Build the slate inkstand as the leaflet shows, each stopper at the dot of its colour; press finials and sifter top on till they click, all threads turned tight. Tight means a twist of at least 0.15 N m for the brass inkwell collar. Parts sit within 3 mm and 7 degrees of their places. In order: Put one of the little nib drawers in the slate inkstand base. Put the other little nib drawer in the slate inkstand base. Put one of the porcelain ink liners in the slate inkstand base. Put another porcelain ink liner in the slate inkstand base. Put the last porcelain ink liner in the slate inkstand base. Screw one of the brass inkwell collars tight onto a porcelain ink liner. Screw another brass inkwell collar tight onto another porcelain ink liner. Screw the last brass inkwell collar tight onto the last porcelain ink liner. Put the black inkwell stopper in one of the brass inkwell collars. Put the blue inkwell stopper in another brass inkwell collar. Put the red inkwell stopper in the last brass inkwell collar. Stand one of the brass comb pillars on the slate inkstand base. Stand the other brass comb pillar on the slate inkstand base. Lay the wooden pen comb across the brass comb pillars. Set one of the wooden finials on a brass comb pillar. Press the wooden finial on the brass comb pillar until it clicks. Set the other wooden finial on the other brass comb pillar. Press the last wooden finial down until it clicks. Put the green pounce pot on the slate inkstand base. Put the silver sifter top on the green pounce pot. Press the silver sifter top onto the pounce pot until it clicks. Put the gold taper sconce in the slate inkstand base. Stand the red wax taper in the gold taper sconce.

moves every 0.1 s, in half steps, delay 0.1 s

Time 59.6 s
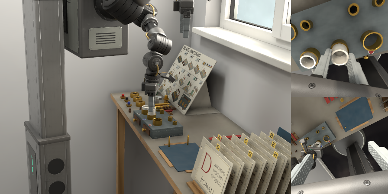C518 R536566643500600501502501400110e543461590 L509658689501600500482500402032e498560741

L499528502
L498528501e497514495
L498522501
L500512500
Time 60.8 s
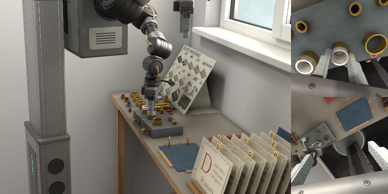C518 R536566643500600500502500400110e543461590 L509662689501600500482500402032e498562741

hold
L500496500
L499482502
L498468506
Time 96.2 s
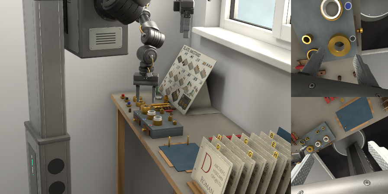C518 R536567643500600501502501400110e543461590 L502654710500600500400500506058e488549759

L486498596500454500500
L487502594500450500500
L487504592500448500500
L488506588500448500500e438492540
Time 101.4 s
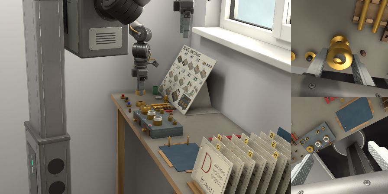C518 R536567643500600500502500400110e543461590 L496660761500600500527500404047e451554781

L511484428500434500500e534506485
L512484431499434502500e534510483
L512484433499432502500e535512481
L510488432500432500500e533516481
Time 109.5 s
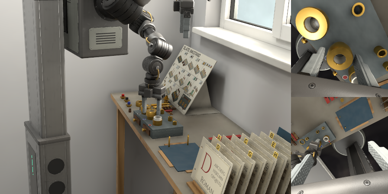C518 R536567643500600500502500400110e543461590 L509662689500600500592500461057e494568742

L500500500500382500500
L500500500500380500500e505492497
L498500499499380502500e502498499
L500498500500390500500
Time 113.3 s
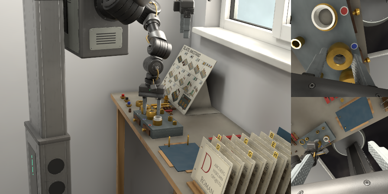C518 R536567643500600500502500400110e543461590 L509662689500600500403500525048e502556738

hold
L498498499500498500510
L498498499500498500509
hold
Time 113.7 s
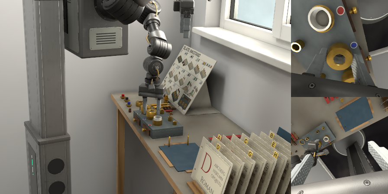C518 R536567643500600500502500400110e543461590 L509662689500600500404500529048e502555737

hold
L502498501500492500500
L502500501500452500500
L502504501500410500500
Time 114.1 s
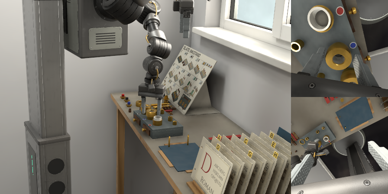C518 R536567643500600500502500400110e543461590 L509662689500600500404500527057e502555738

L499504502500386500500
L498502501500382500500
L500500500500382500500
L500500500502380501500
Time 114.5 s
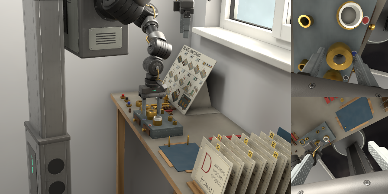C518 R536567643500600500502500400110e543461590 L509662689500600499410500457057e499561740

L500500500502382501500
L501500498500380500500
L500500500500380500500e486522506
L500500500500380500500
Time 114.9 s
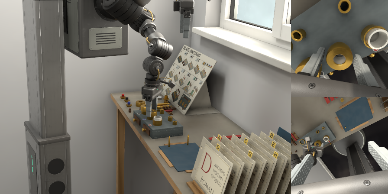C518 R536567643500600500502500400110e543461590 L509662689500600500472500404057e495567742

L500500500501382498500e501500498
L498500499500382500500
L501498498500382500500e502498499
L500500500500380500500e503498497
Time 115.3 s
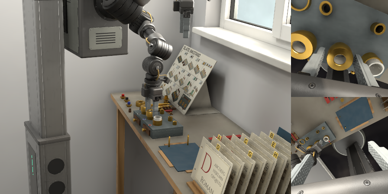C518 R536567643500600500502500400110e543461590 L509662689500600500553500415057e494569742

L500500500500382500500
L498500499500382500500e503496497
L498500499500380500500
L500498500500380500500e505492497
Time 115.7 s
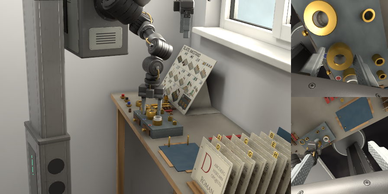C518 R536567643500600500502500400110e543461590 L509662689500600500599500483057e494569742

L500500500499382502500e502498501
L502500501500384500500
L500500500500400500500e502498499
L498500499500420500494
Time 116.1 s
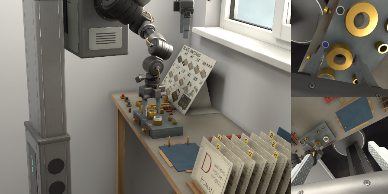C518 R536567643500600500502500400110e543461590 L509662689500600500579500562057e494569742

L500498500500454500500
hold
L500500500500498500494
hold
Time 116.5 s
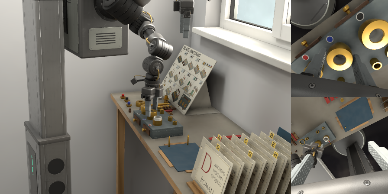C518 R536567643500600500502500400110e543461590 L509662689500600500550500586051e494569742

L500500500500500500494
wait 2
L500500500500508500500
L500500500500548500500e509484497
L500500500500590500500
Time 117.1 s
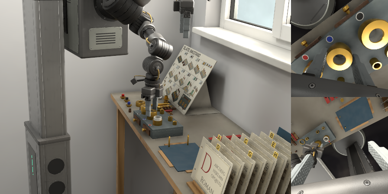C518 R536567643500600500502500400110e543461590 L509662689500600500552500586048e494569742

L500500500500614500500
L498500499500618500500e515476492
L498500499500618500500
L498500499500620500500
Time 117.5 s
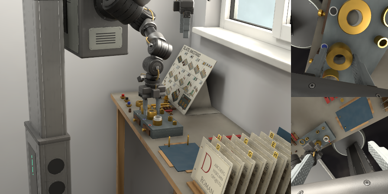C518 R536567643500600500502500400110e543461590 L509662689500600500595500531048e497564741

L498500499500620500500e520470483
L498500499500618500500
L498500499502618501500
L498500499502618501500
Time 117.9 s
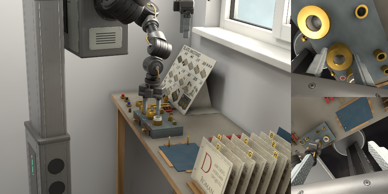C518 R536567643500600500502500400110e543461590 L509662689500600500586500449048e500558739

L498500499500618500500e506490495
L498500499500618500500e501500498
L498500499500618500500e498506501
L498500499500618500500e500500500
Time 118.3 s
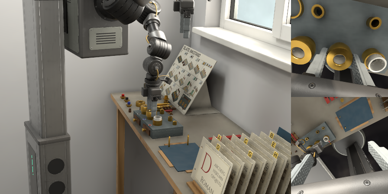C518 R536567643500600500502500400110e543461590 L509662689500600500519500402048e502556737

L498500499500618500500e498504501
L498500499502618501500
L498500499502620501500e500502500
L498498499500620500500
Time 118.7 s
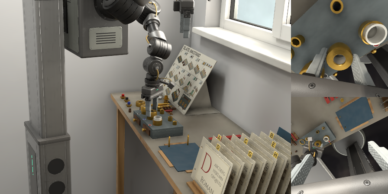C518 R536567643500600500502500400110e543461590 L509662689500600500440500420048e502555737

L498498499500618500500e496506505
L498498499500616500500
L498498499500600500500e497504503
L498498499500582500500e498504501
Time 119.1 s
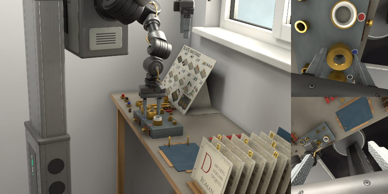C518 R536567643500600500502500400110e543461590 L509662689500600500401500489049e502556737

L498500499500548500500
hold
hold
hold
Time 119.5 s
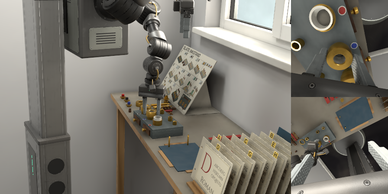C518 R536567643500600500502500400110e543461590 L509662689500600500403500526048e502556738

L498500499500502500510
L498500499500502500509
hold
hold
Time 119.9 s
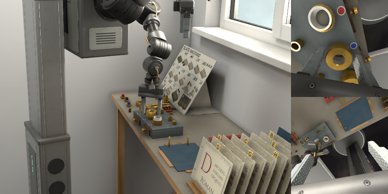C518 R536567643500600500502500400110e543461590 L509662689500600500404500527058e502556737

L502490501
L502474501
L500462508500496500500
L496460520500488500500
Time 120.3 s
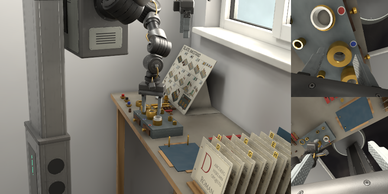C518 R536567643500600500502500400110e543461590 L509659689500600500404500527057e502554738

L492466541500478500500
L490478564500466500500
L487488580500454500508
L485496585500448500500
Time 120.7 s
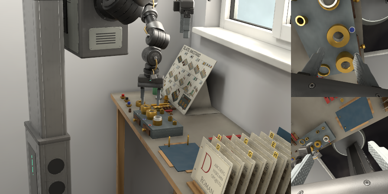C518 R536567643500600501502501400110e543461590 L507653698500600500400500508057e498549746

L486500583500444500500
L487504578500442500500
L488506576500442500500
L488508576500440500500
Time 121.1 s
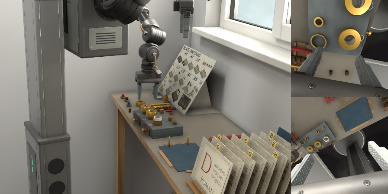C518 R536567643500600500502500400110e543461590 L504653715500600500405500469065e487548760

L489508574500440500500
L487508573500440500500
L487510573500440500500
L489512574500440500500
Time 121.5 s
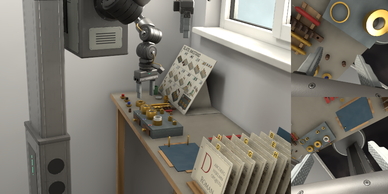C518 R536567643500600500502500400110e543461590 L502655731500600500427500432065e475549770

L488514576500442500500
L487514578500444500500e453502526
L487518580500446500500
L487520578500448500500
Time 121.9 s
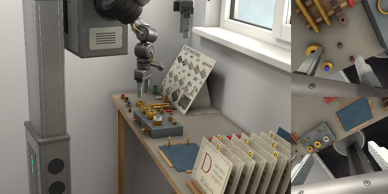C518 R536566643500600501502501400110e543461590 L499658746500600500461500408065e464550777

L487522571500456500500
L490522564502466501500
L493524546502478499500
L496524526501488498500
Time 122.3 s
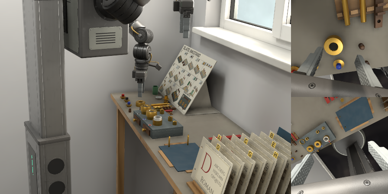C518 R536567643500600500502500400110e543461590 L497663761500600500489500401065e456552780

L500520508500494500500
hold
hold
L498500499
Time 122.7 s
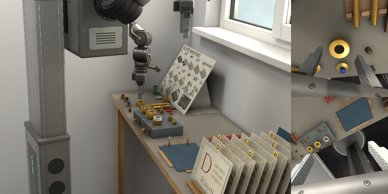C518 R536567643500600500502500400110e543461590 L496666763500600500493500400065e455554780

hold
hold
L500508500
L500520500
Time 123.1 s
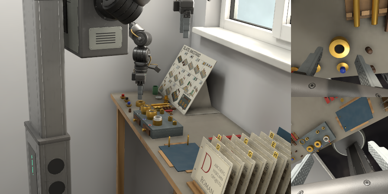C518 R536567643500600500502500400110e543461590 L496666763500600500493500400065e455554780

L500532500
L502536501
L500534500
L500526500
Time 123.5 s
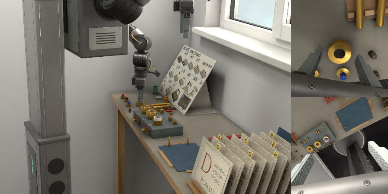C518 R536567643500600500502500400110e543461590 L496673763500600500493500400065e456558778

L498518499
L500510500
hold
hold
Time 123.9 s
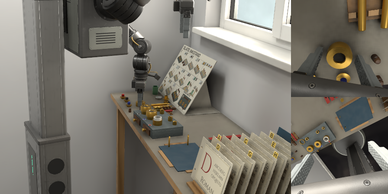C518 R536567643500600500502500400110e543461590 L496676763500600500493500400065e457561777

L500500500500500500494
hold
hold
L500500500500500500494
hold
